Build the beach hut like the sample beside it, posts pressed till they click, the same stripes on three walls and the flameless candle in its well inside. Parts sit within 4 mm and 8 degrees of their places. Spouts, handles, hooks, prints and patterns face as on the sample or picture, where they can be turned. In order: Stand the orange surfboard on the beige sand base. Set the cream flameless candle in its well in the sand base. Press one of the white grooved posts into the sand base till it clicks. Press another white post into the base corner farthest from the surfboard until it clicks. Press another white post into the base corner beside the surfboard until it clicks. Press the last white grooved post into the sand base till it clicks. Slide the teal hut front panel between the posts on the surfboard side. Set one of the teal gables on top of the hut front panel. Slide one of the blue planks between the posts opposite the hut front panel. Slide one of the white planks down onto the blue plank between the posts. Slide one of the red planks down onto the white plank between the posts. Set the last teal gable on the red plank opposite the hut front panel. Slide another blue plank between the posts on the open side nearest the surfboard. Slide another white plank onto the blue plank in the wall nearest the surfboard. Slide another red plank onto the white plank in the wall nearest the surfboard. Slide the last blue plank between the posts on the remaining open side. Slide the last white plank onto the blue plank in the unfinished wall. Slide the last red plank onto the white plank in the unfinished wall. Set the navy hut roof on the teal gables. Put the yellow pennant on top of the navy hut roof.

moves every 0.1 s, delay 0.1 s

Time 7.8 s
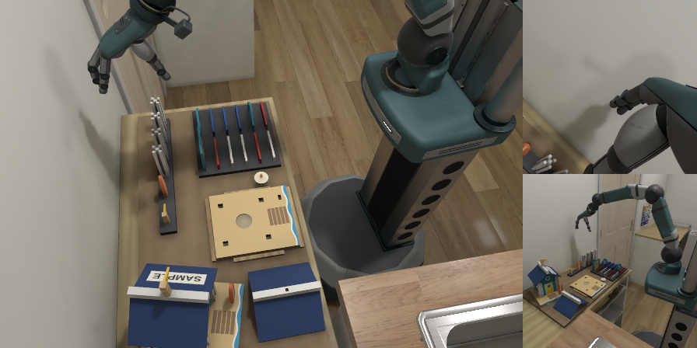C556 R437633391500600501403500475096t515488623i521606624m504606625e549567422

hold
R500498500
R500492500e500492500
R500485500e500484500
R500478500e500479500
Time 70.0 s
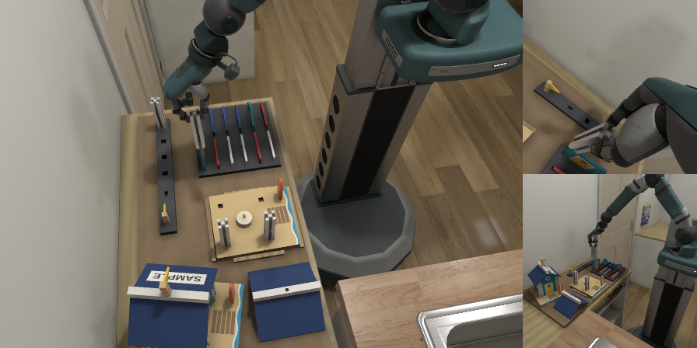C556 R467661391515599493402514485007t516530625i515561626m506544567e548545422

R541509474495501499500
R537518476496500499500i501494498
R534525478496500499500t500505499
R531529480496500499500i501495499m500500501
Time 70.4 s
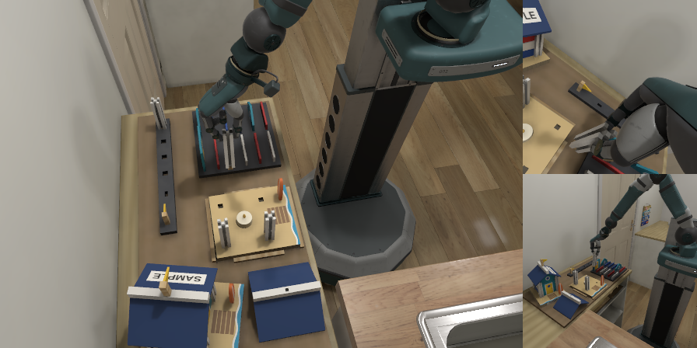C556 R482667381516598487402514485007t516530625i515561626m506544567e552543418

R529531481497500499500
R526529483497499499500
R523525486497499499500
R517518489
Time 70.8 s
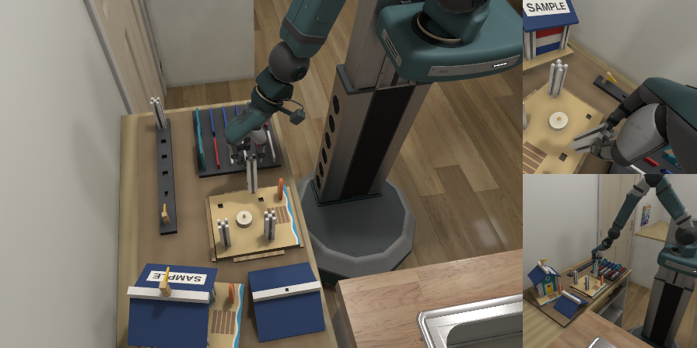C556 R494680375517597483402514483008t515530625i516562626m506544568e549547412

R511511493
R506506496
hold
R500500499500500500500
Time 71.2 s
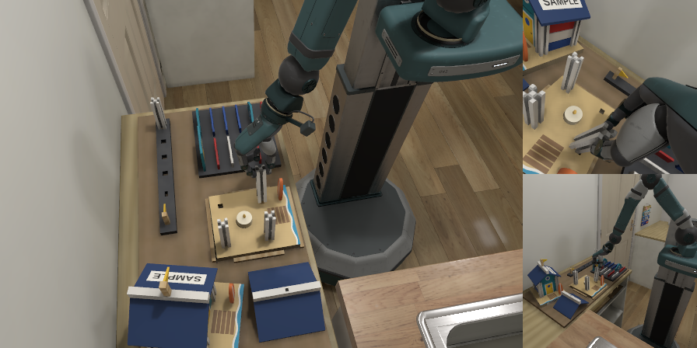C556 R496683372517597482403514483008t515530625i516562626m506544568e548549409

hold
R500500501
R498501503501501498500
R496502505502502496500
R494503506502502496500
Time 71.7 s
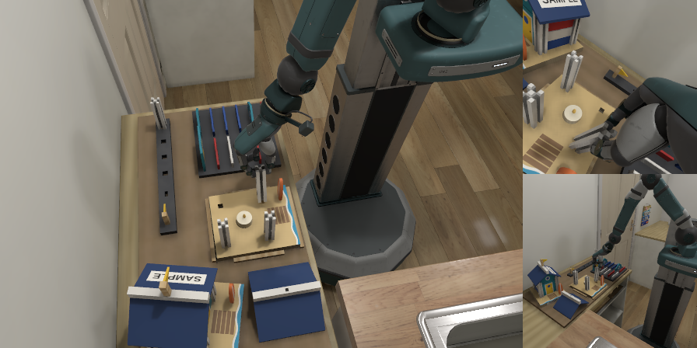C556 R496683374520596483403517484008t515530625i516562626m506544568e547549410

R494503506502502496500
R497503504
R499503501501500499500
R500504500
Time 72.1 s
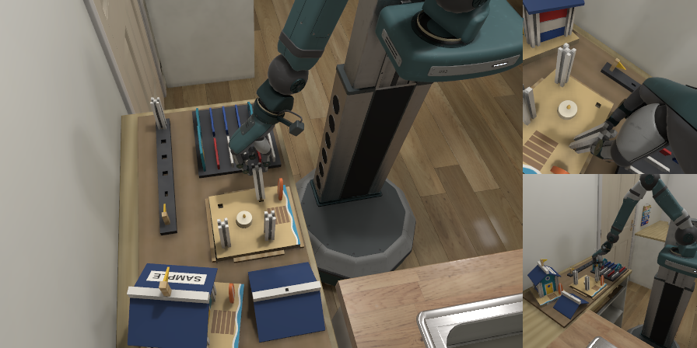C556 R494685375523596484403521486008t515530625i516562626m506544568e546550410

R500504499
R502503496500499500500
R504502493500498500500
R506501491500497500500
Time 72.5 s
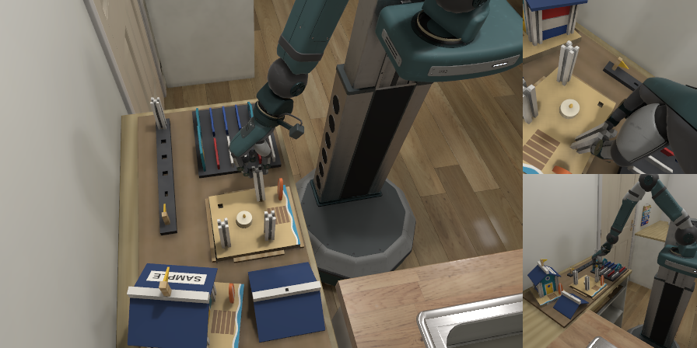C556 R495686374524596485404521485008t515530625i516562626m506544568e545551409

R506501491
R504500494500499500500
hold
hold
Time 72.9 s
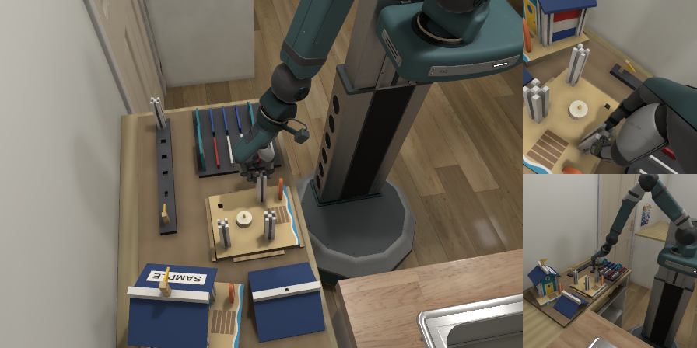C556 R497686371524596485404521482008t515530625i516562626m506544568e546551408

hold
R501502499t502509498i501491498
R501504498500499500500t502510497i501490497m500500498
R501507498m500500497
R501509499
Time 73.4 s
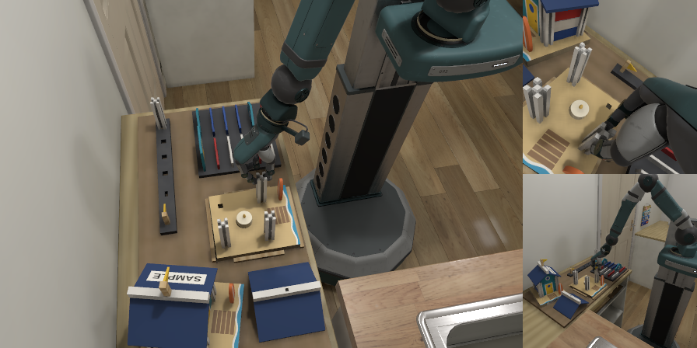C556 R497687371524596485404521482007t516530625i515560626m507544566e545552407

R501510500t501511497m500501497
R501513500t501514496i502490497
Rt500516496i502488496
R502511500t500518495i502488496
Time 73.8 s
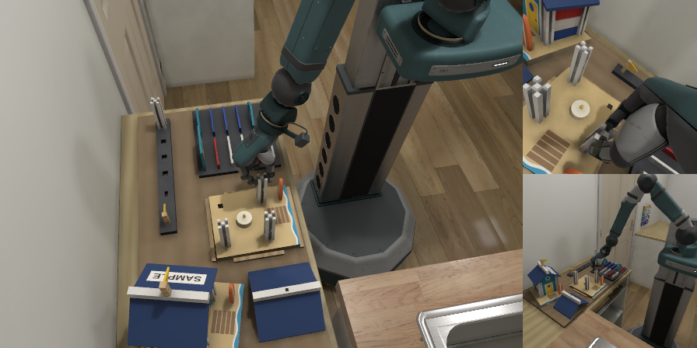C556 R496689371523596485404520482008t517529625i516558625m507545563e544554406

Rt500520495i502486495
Rt500521494i502484494
Ri503484494
R502509500
R502504500
R502499500
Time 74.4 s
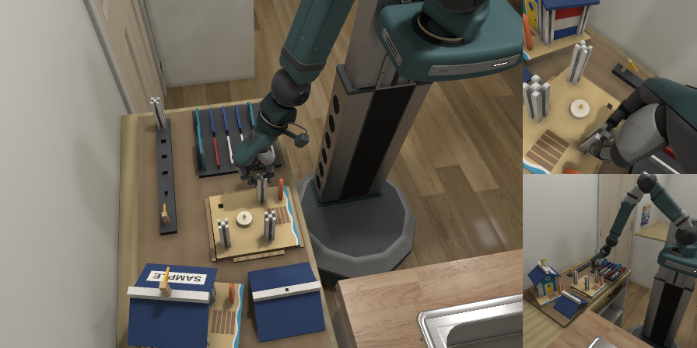C556 R496688371524596485404521482007t517529625i516558625m507545563e544553406

R502499500
R501499500
R501500499
Rt500515496i502487495
Rt500505499i501495499
Rt500499500i500501500
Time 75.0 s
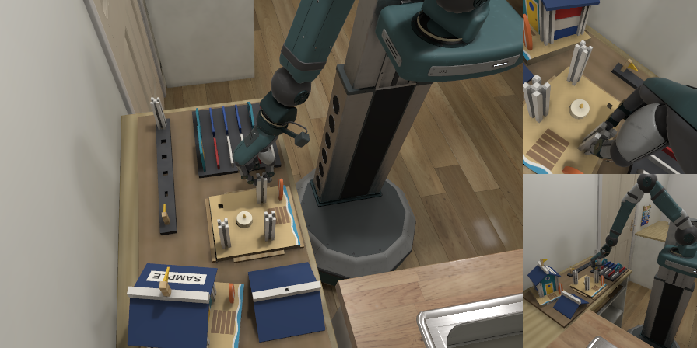C556 R497688371524596485404521482008t517529625i516560626m507545563e545553407

Rt500497500i500503500
R501501499t500495500i500505500
Rt499488499i499514499m500498503
Rt499491499i499516499m500499504
Rt499495500i499511500m500499509
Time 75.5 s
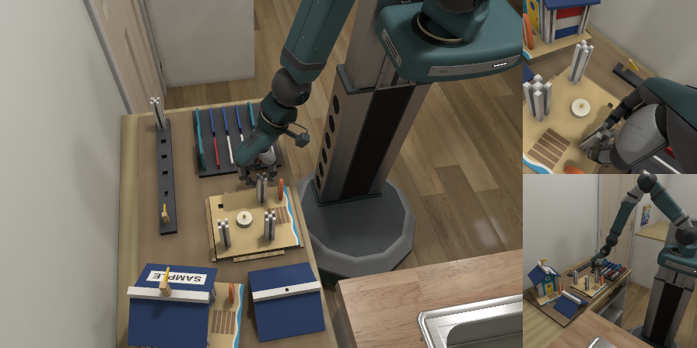C556 R497688371524596486404521482023t516520624i515572625m507544565e545553407

Ri500502500m500499507
Ri500498501m500500506
hold
hold
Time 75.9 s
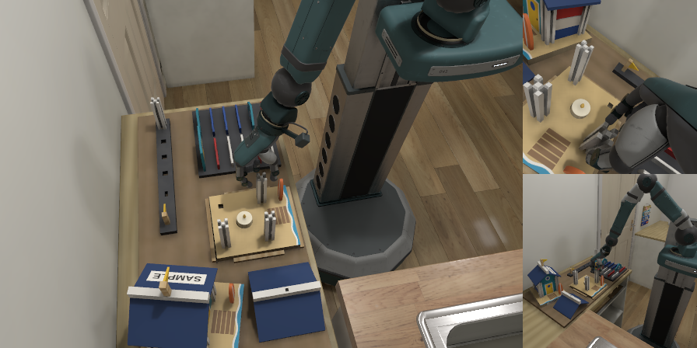C556 R497688371524596486404521482025t515519625i515575626m507543573e545553407

R500492500m500500501
R499482501
R497468503500501500500
R493460508
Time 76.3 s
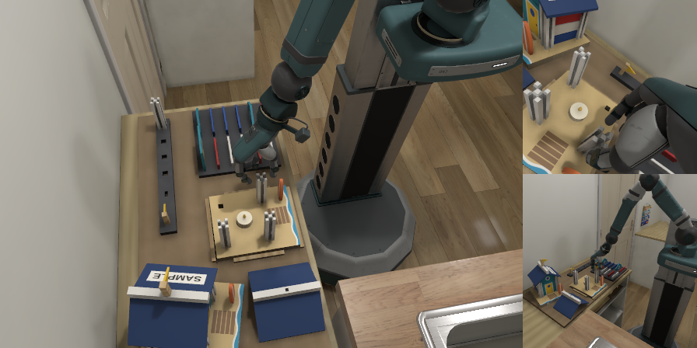C556 R496681371524596485404521482025t515519625i515574626m507543574e549548409

R481464518501502501500
R470475527502504501500
R462489533503504501500
R459499536503504501500
